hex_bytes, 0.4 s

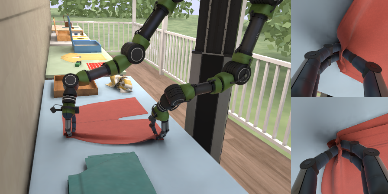R -333 579 1075, 0 100 0, -6 0 100, 1, tips 0 -9 145, 12 10 146, -12 9 147. L 86 580 1079, 0 100 0, -75 0 66, 0, tips 0 13 145, 12 -4 147, -12 -5 146. Base. Camera 598, 1 34 94, 100 -4 0

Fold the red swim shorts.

80F83078983C7F2801FFF8008008008008008008008008007D085B72F8378097FFFFF800800800800800800800800800800800800
